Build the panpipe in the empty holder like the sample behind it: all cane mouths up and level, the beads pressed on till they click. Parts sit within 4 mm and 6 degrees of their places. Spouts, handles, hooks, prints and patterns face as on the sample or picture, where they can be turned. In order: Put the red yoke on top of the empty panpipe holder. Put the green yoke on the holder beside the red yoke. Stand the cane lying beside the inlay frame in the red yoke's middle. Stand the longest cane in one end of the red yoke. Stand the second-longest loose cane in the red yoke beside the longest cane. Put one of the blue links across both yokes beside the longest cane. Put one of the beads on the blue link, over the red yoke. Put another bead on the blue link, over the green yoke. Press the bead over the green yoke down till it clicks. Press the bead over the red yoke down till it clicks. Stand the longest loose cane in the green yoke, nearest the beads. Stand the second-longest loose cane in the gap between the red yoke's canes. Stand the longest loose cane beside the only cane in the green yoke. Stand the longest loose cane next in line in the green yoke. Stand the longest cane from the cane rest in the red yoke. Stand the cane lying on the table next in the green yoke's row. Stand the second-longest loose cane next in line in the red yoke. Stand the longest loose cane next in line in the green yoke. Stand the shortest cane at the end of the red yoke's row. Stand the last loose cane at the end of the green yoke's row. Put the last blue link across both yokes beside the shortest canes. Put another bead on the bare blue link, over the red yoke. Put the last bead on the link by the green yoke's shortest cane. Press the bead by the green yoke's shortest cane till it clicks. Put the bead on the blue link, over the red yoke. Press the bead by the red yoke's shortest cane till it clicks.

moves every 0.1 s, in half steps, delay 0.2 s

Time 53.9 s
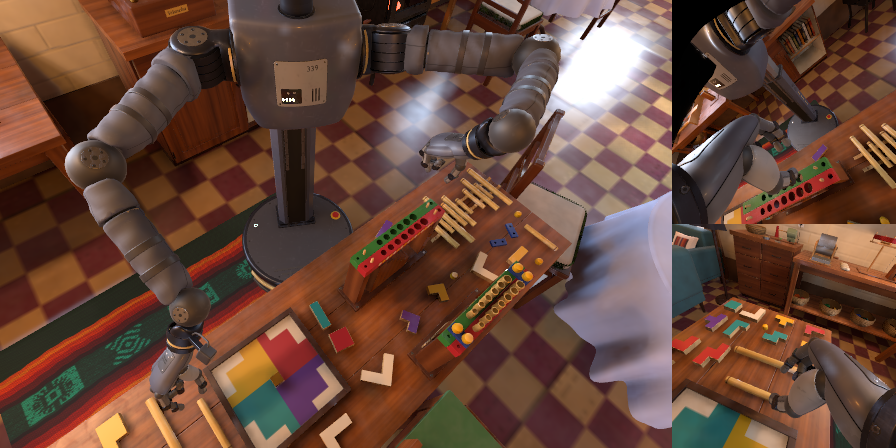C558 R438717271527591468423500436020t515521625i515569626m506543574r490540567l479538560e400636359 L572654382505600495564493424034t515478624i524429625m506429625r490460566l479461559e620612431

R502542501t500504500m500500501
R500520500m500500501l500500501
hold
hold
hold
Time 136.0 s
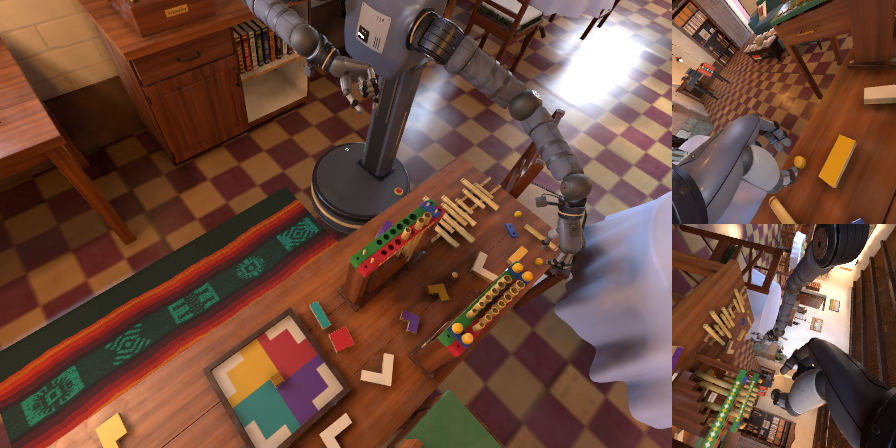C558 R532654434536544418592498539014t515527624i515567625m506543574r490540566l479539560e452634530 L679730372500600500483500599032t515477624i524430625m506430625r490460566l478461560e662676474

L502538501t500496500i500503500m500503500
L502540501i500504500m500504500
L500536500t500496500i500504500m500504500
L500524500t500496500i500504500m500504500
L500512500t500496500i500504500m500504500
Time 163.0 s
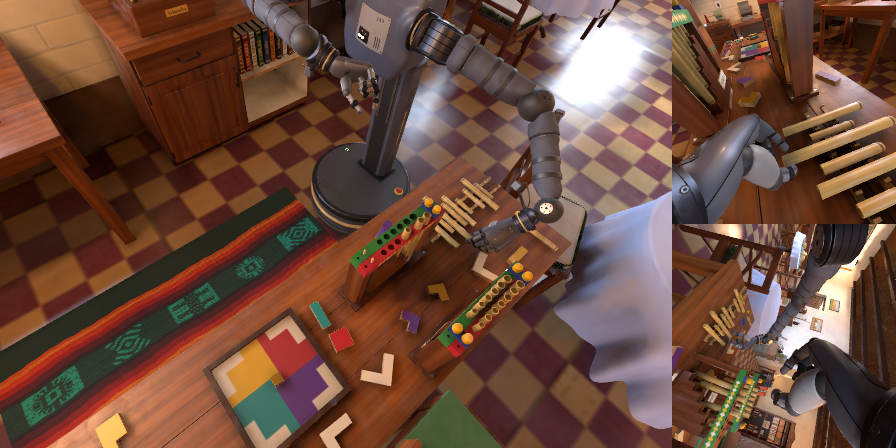C558 R532654434536544418592498539014t515527624i515567625m506543574r490540566l479539560e452635530 L627737388473590533577500564011t515472625i516435626m506457574r490460566l479461560e658663457

L499502502500502500500t500498499i500504499e498512504
Lt501493498i501508497m500500499r500500498l500499499
Lt501487496i502512495m500500497r500500497l500500497
Lt501484495i502514495r500500497
Lm500500497r500500497l501500497
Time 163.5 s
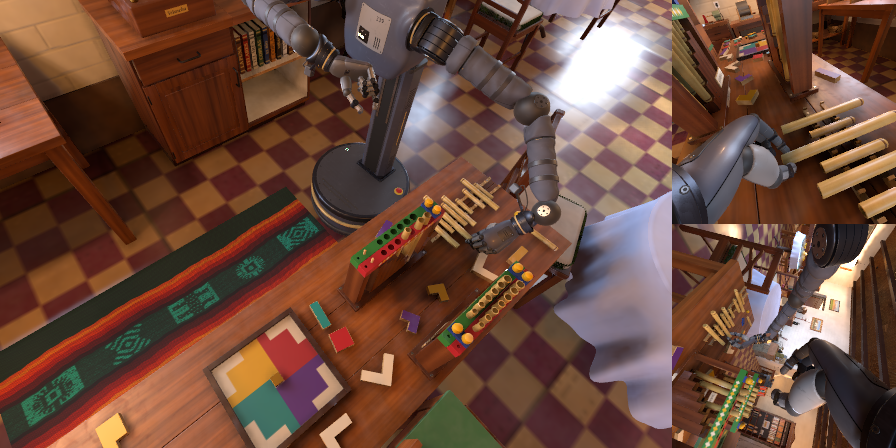C558 R532654434536544418592498539014t515527624i515567625m506543574r490540566l479539560e452634530 L627739388473591533577500564006t515470625i516440626m506457574r490460566l479461559e657666458

Lm500500497r500500497
Lm500500497r500500497l501499498
Lm500500497r500500497l500500498
L499500497
Lt502485496m500500497r500499497l500500498
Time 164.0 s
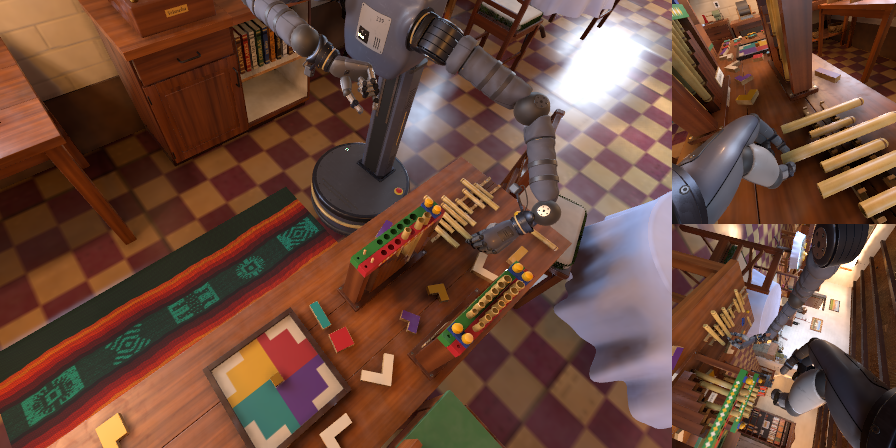C558 R532654434536544418592498539014t515527624i515567625m506543574r490540566l479539560e452634530 L627739388473591533577500564005t515468624i516440625m506456569r490460561l479460555e657666458

hold
L500498500m500500497l500499498
Lm500500497r499499499
L500496500
L500490500
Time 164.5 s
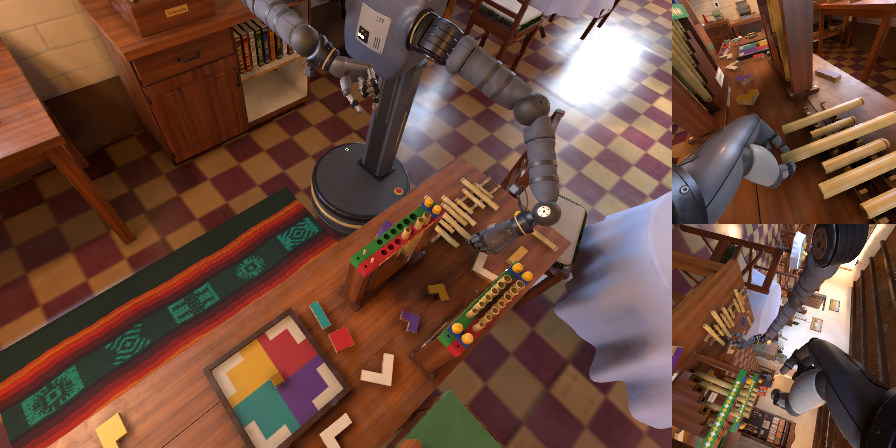C558 R532654434536544418592498539014t515527624i515567625m506543574r490540566l479539560e452634530 L627739388473591533577500564005t515468624i516440626m507456565r490459557l479460552e657666457

L499476502498500499500m500499499r500499499l500499499
L496460503
L489442499495500496500
L478424496489500490500
L465410495482500487500
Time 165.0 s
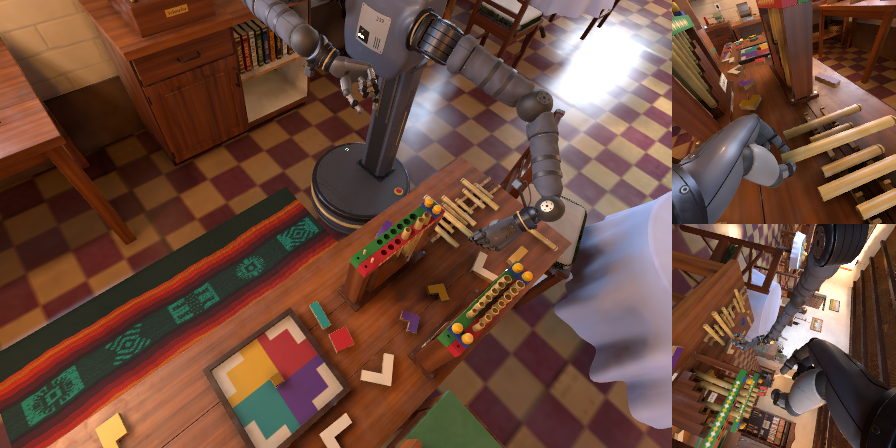C558 R532654434536544418592498539014t515527624i515567625m506543574r490540566l479539560e452634530 L627733388474591532577500564005t515468624i516440626m507455563r490458556l478459551e659664459

L456400495477502483500
L450396494474502479500
L448394493473502478500e510480516
L447396491474502481500e504488506
L449396492474502481500
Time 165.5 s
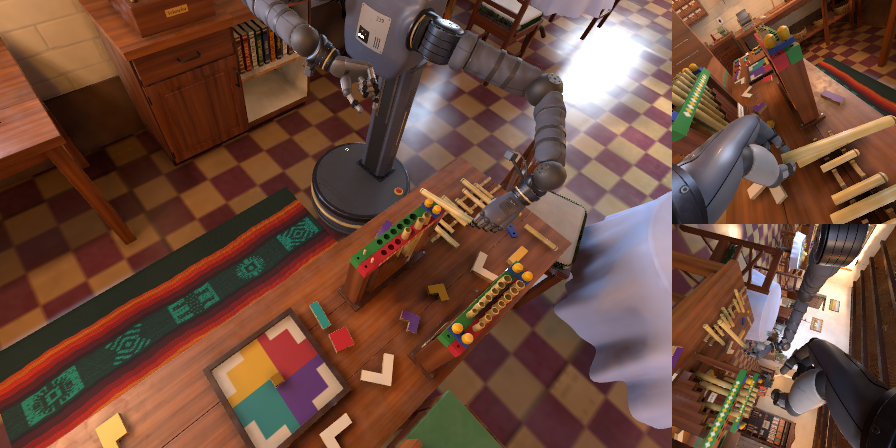C558 R532654434536544418592498539014t515527624i515567625m506543574r490540566l479539560e452635530 L617708386489598513578500563006t515468624i516440626m507455563r490458556l478459551e664657467

L449398492474502479500
L448398493474502479500
L448398493474502479500
L448398493473502478500e479492459
L449400492473500478500
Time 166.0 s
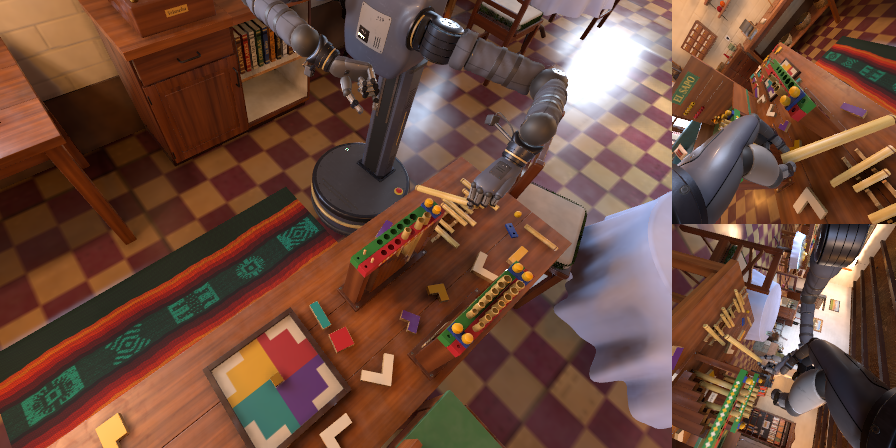C558 R532654434536544418592498539014t515527624i515567625m506543574r490540566l479539560e452634530 L604680383507599488579501561005t515468624i516440626m507455563r490458556l478459551e664652465

L449400492474500481500
L446402493474502479500
L446400493473502478500
L446402493471502478500
L447404491471502478500
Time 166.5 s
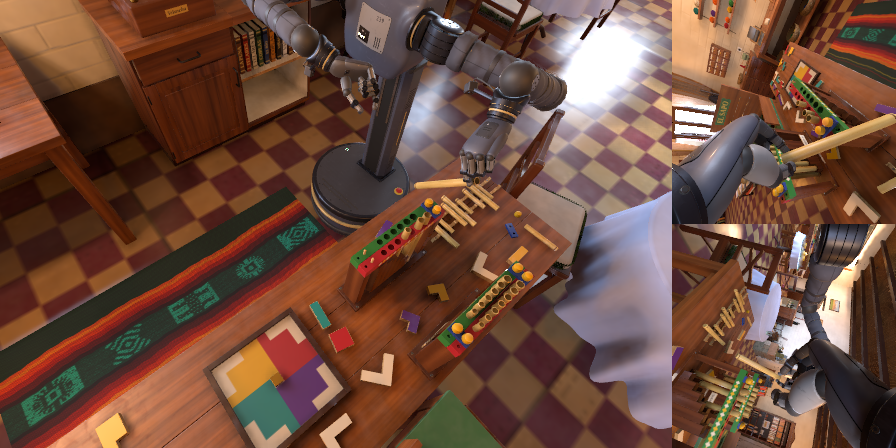C558 R532654434536544418592498539014t515527624i515567625m506543574r490540566l479539560e452634530 L591653380525590464580502560005t515468624i516440626m507455563r490458556l478459551e656648452

L445408490471502478500
L445418490471502478500
L444436492472502476500
L442460491470502475500
L445484490469502477500
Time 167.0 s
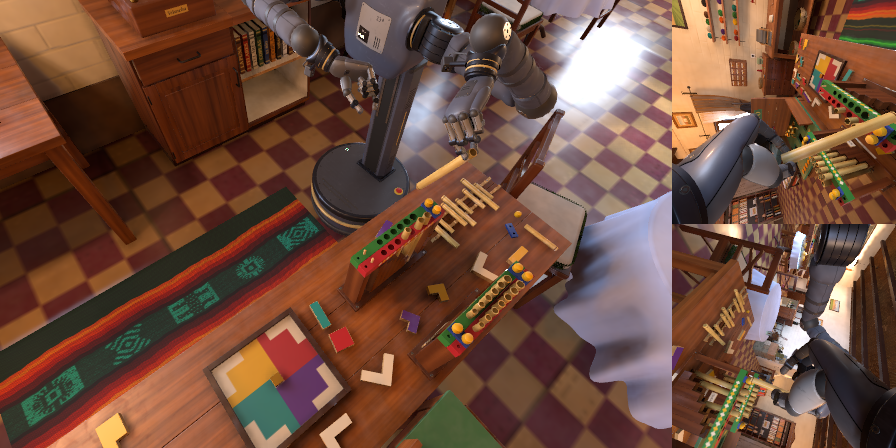C558 R532654434536544418592498539014t515527624i515567625m506543574r490540566l479539560e452634530 L577629376540570442581502558005t515468624i516440626m507455563r490458556l478459551e639642436

L450504490471500478500
L458510491475500482500
L469510495484502488500
L483506499492502494500
hold
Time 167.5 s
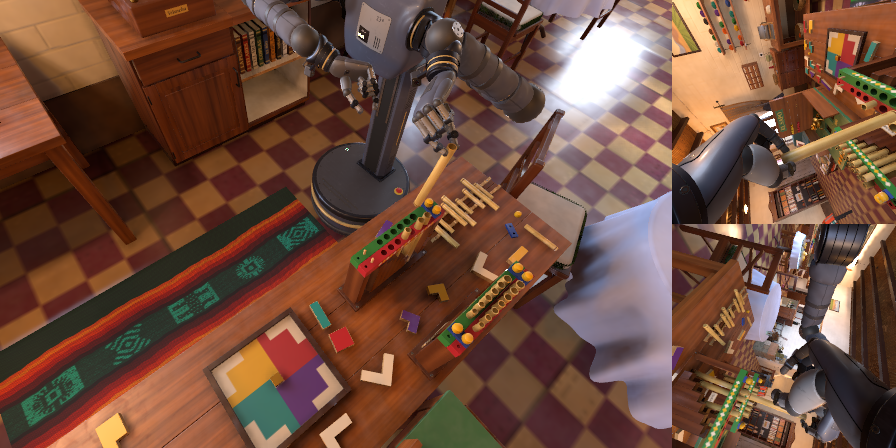C558 R532654434536544418592498539014t515527624i515567625m506543574r490540566l479539560e452634530 L564625373551545427582500557005t515468624i516440626m507455563r490458556l478459551e628640429

L499500502498500499500
hold
hold
L499502502
L498508504499500497500
L498520504497500496500
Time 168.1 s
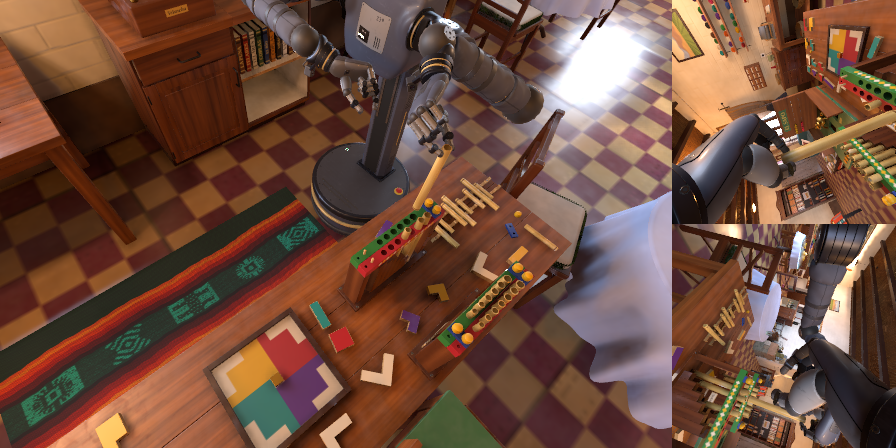C558 R532654434536544418592498539014t515527624i515567625m506543574r490540566l479539560e452634530 L563626373552542425582500557005t515468624i516440626m507455563r490458556l478459551e627640429

L498528504497500496500
L499532502
L501528503
L501520503
L499510502
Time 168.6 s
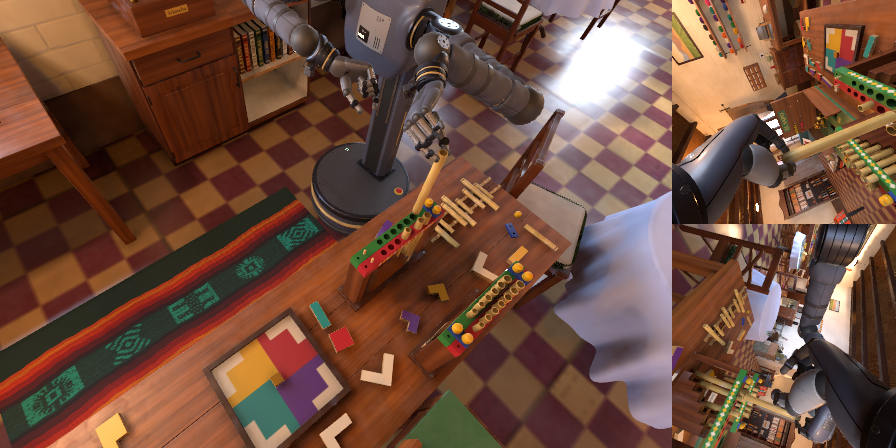C558 R532654434536544418592498539014t515527624i515567625m506543574r490540566l479539560e452634530 L562631374553540425582499557005t515468624i516440626m507455563r490458556l478459551e629642430

hold
L500500500
hold
hold
L500500500
L500502500
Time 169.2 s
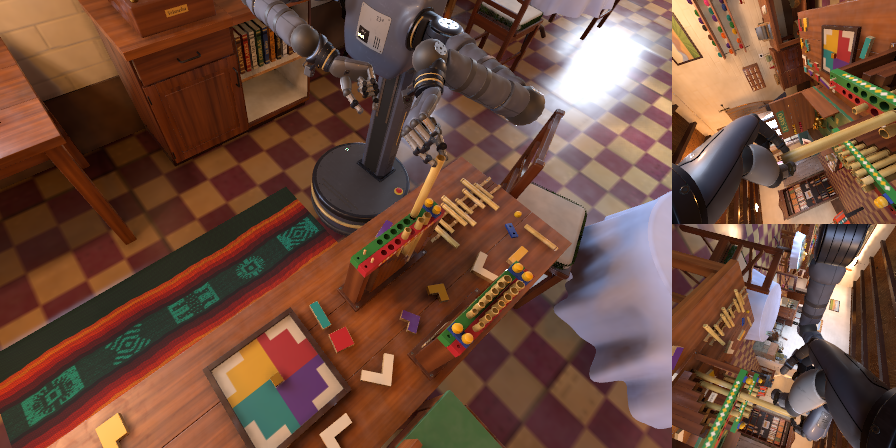C558 R532654434536544418592498539014t515527624i515567625m506543574r490540566l479539560e452634530 L562634374553540425582499557005t515468624i516440626m507455563r490458556l478459551e630643430

L500508500
L500512500
L500514500
L500514500
hold
hold
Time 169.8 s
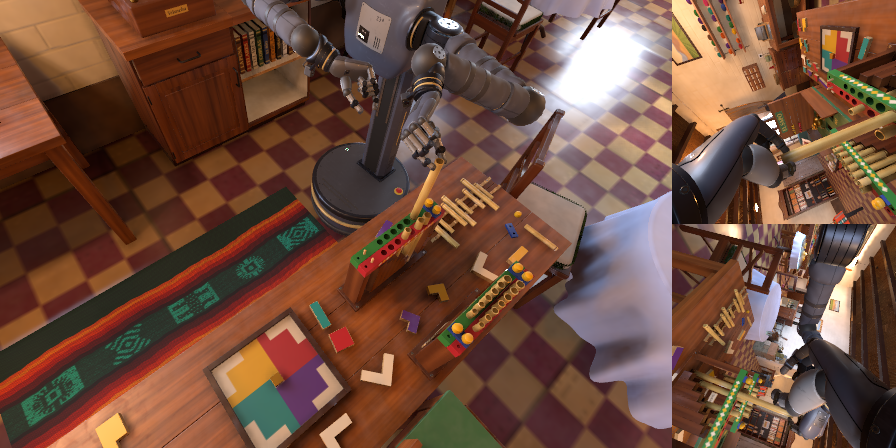C558 R532654434536544418592498539014t515527624i515567625m506543574r490540566l479539560e452634530 L562637374553540425582499557005t515468624i516440626m507455563r490458556l478459551e631643430

L499500502
hold
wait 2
L500512500
L500530500
L500556500
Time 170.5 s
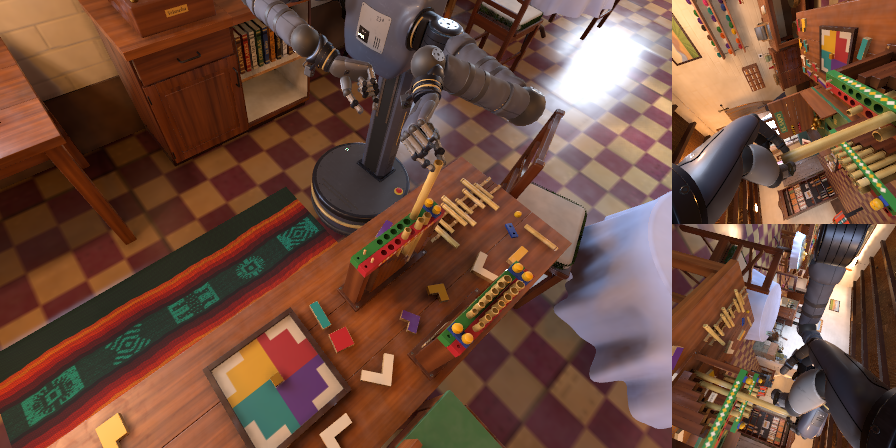C558 R532654434536544418592498539014t515527624i515567625m506543574r490540566l479539560e452634530 L562638374553540425582500557005t515468624i516440626m507455563r490458556l478459551e631643431

L500576500497500501500
L502590501
L499594502
L500594500
L500594500
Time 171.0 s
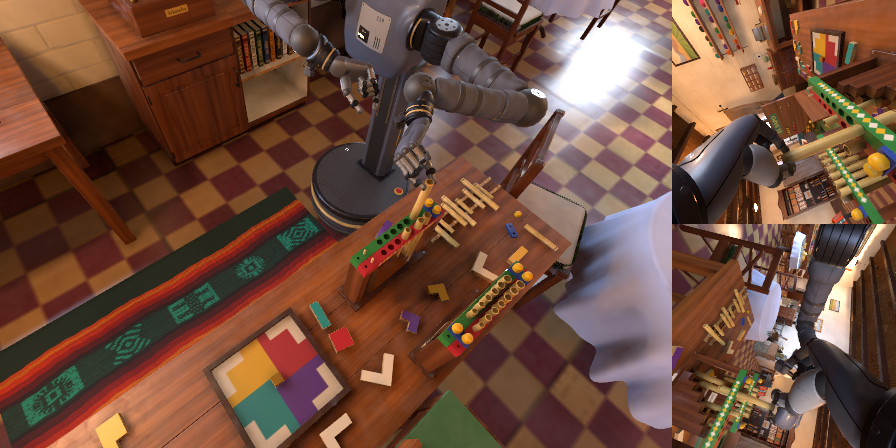C558 R532654434536544418592498539014t515527624i515567625m506543574r490540566l479539560e452634530 L562656374553539424582500557005t515468624i516440626m507455563r490458556l478459551e635646433

L500584500502500501500
L499570502
L499546502
L499524502
L500508500
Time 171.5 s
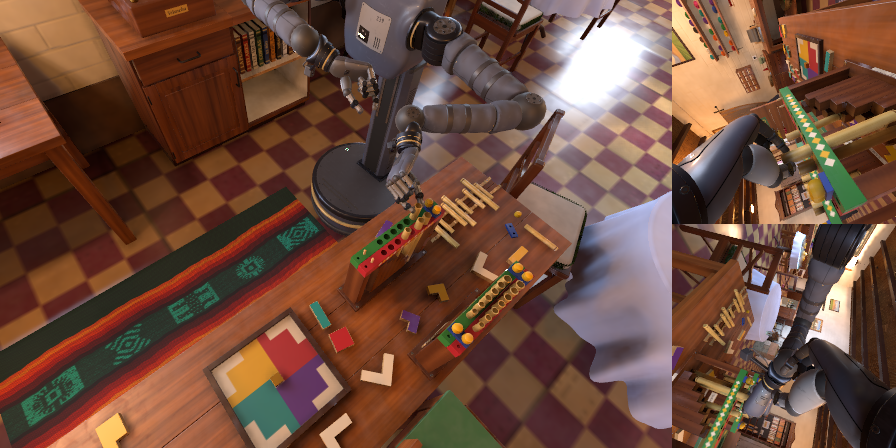C558 R532654434536544418592498539014t515527624i515567625m506543574r490540566l479539560e452634530 L562678374552540425582500557005t515468624i516440626m507455563r490458556l478459551e636650434

hold
hold
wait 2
L499502502t501489497i502511497r500499500
L499504502t500496499i500504499
L499506502t500501500i500499500r500501500
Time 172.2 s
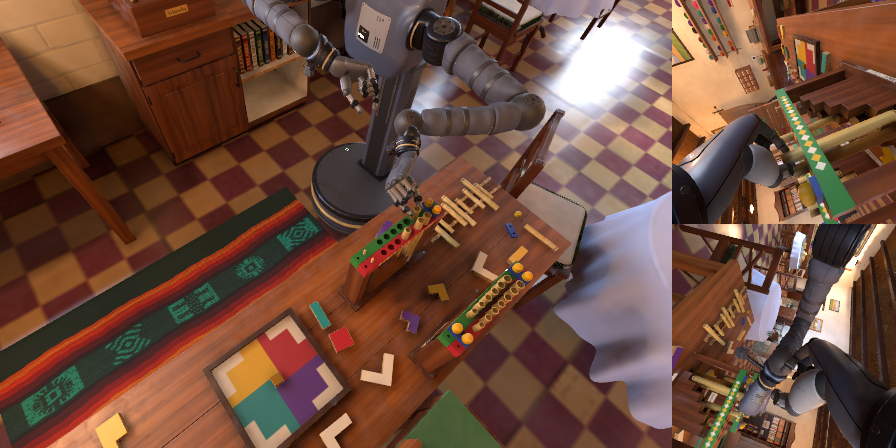C558 R532654434536544418592498539014t515527624i515567625m506543574r490540566l479539560e452634530 L562680374552540425582500557006t515468624i516440626m507455563r490458556l478459551e636650434

L500506500t500502500i500498500r500501500
L500504500t500503500i500497500
Lt500504500i499496500
Li499496500m500501505r500500503l500501501
Lt500501500m500501504r500501504l501502505
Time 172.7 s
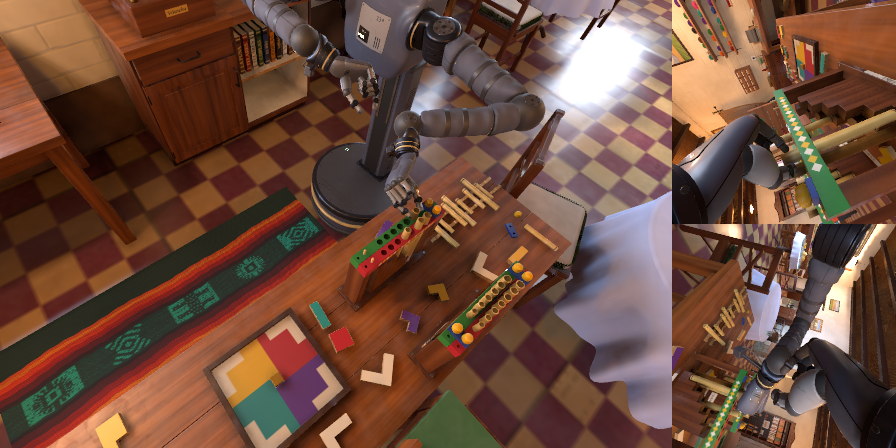C558 R532654434536544418592498539014t515527624i515567625m506543574r490540566l479539560e452634530 L562681374552540425582500557010t515471625i515437626m507455563r490458556l478459551e636651434

Lm500501507r500501507l500501504
R499500502 Ll501501506
R491500509 Lm500499504r500501504
R479500521 Lm499499503r500500502l501500504
R461500541 Lr500500502l500500502
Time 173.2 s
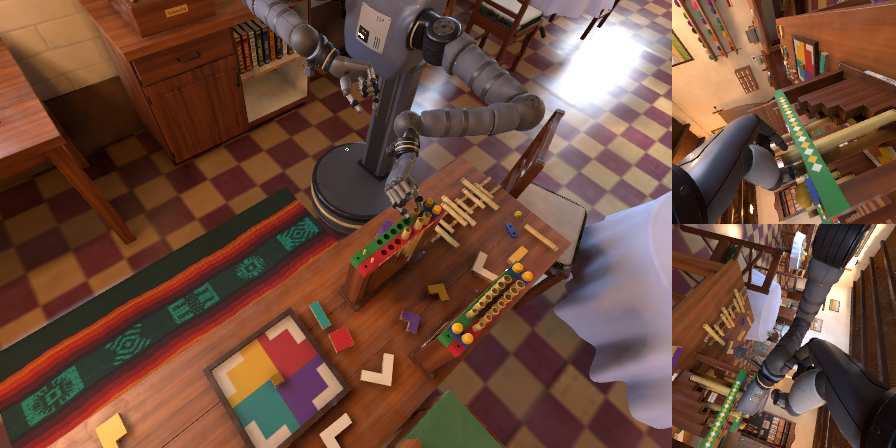C558 R532654435536544418592498539014t515527624i515567625m506543574r490540566l479539560e452634530 L562681374552540425582500557013t515473625i515433626m507457570r490459563l479461557e636651434

R446500559 Lm500500502
R434498571
R426500578 Lm500500502
R425500580
R425500580
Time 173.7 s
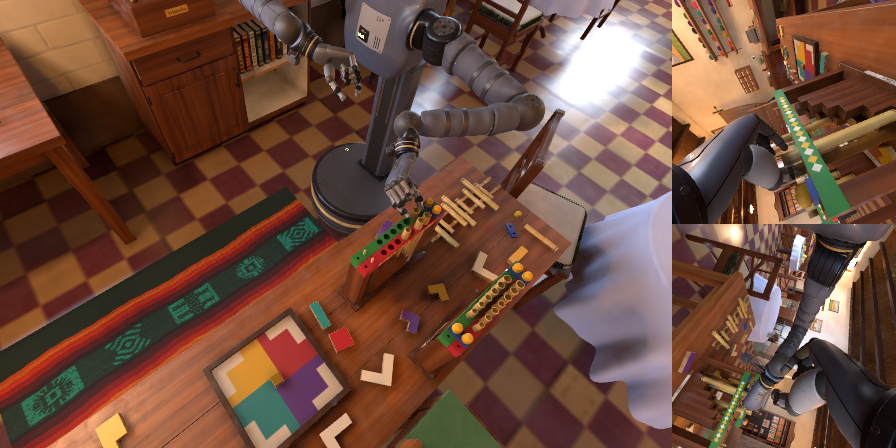C558 R519654448535544417592498538014t515527624i515567625m506543574r490540566l479539560e442635542 L562681374552540425582500557013t515473625i515433626m507456573r490460566l479461559e636651434

R425500580
R425502580
R425500580
R425502580
R425500580
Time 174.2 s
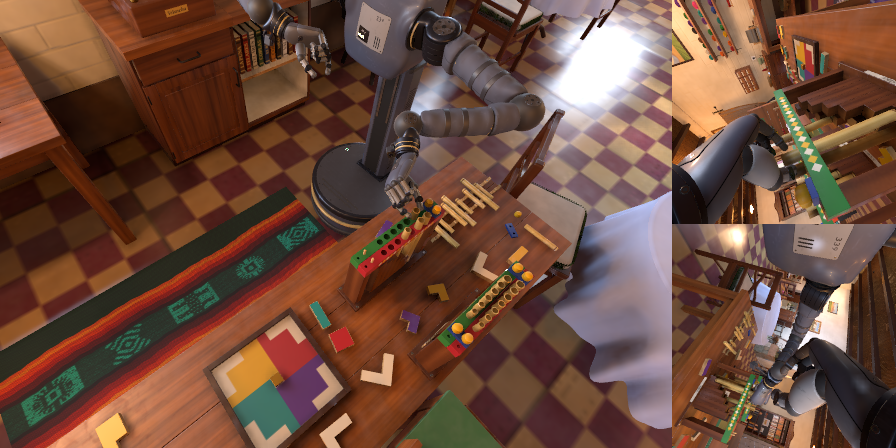C558 R499654470535544417592498539014t515527624i515567625m506543574r490540566l479539560e432639568 L562681374552540425582500557013t515473625i515433626m506456574r490460566l479461559e636650434

R423500579
R423500579
R423500579e510506588
R430500574e513502577
R439500564e513502561
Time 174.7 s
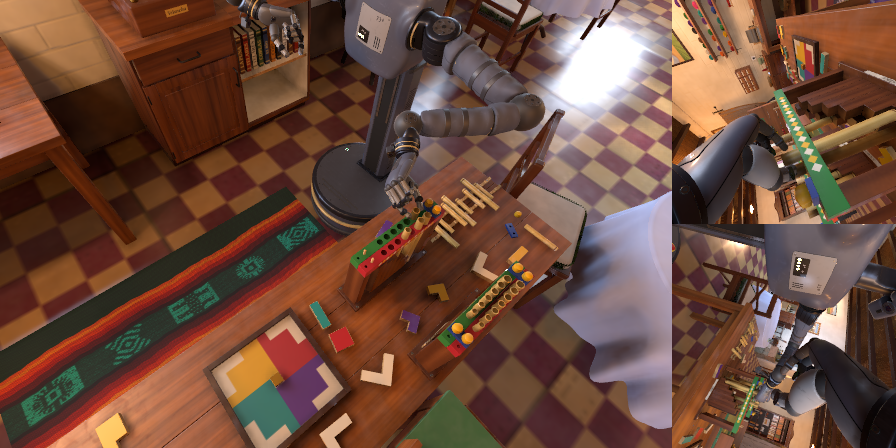C558 R480654492535544417592498539014t515527624i515567625m506543574r490540566l479539560e431644594 L562681374552540425582500557013t515473625i515433626m506456574r490460566l479461559e636650434

R455502545
R472500527
R486500511
hold
R500500500
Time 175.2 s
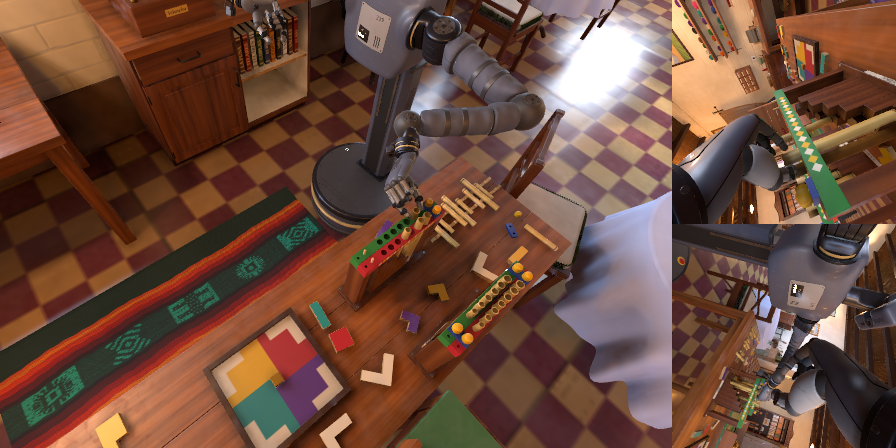C558 R468654505536544418592498539014t515527624i515567625m506543574r490540566l479539560e434645609 L562681374552540425582500557013t515473625i515433626m506456574r490460566l479461559e636650434

hold
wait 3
R500498500
hold
hold
hold
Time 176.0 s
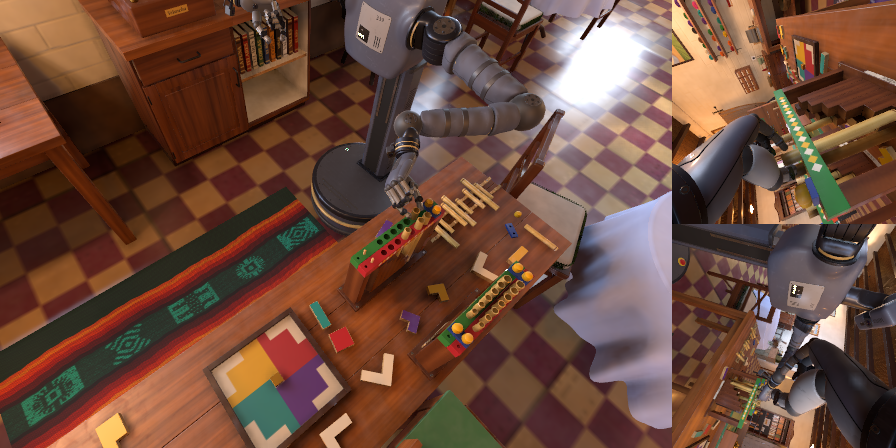C558 R467654505536544418592498539014t515527624i515567625m506543574r490540566l479539560e434645609 L562681374552540425582500557013t515473625i515433626m506456574r490460566l479461559e636650434

L500492500
L500480500
L500456500
L500436500
L500418500
L500410500
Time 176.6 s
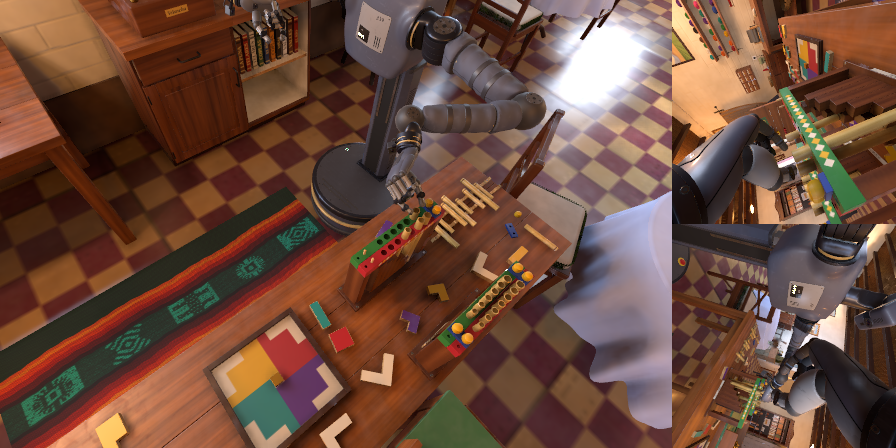C558 R467654505536544418592498539014t515527624i515567625m506543574r490540566l479539560e434645609 L562675374552540425582500557013t515473625i515433626m506456574r490460566l479461559e636650434

L500426500
L500452500
L500476500
hold
hold
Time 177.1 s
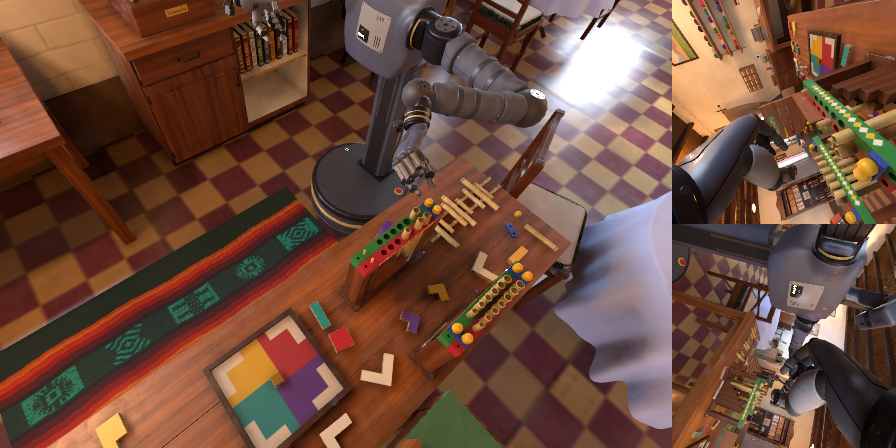C558 R467654505536544418592498539014t515527624i515567625m506543574r490540566l479539560e434645609 L562657374552540425582500557013t515473625i515433626m506456574r490460566l479461559e635647433

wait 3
L499500502
Re498500499 Le498512499
hold
Re498500499 Le498516499
L501498498
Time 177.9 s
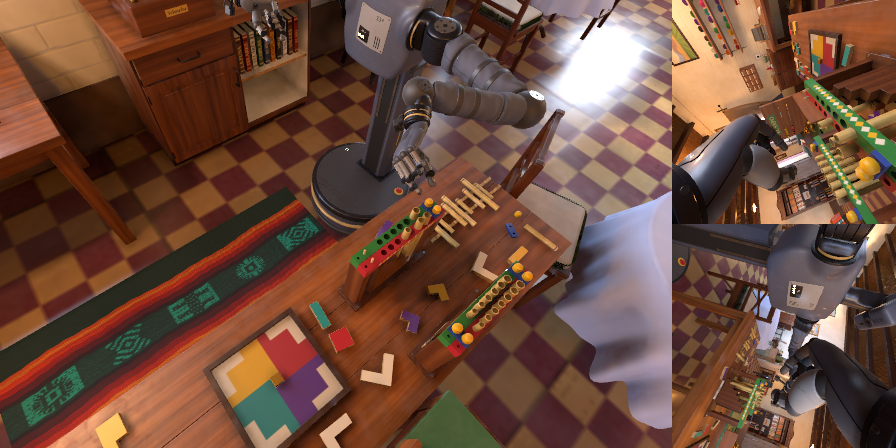C558 R467654505536544418592498539014t515527624i515567625m506543574r490540566l479539560e434645609 L562657374552540425582500557013t515473625i515433626m506456574r490460566l479461559e635648433

hold
hold
hold
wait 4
L510504507504500502500
L523512513508500506500t500502500i500498500
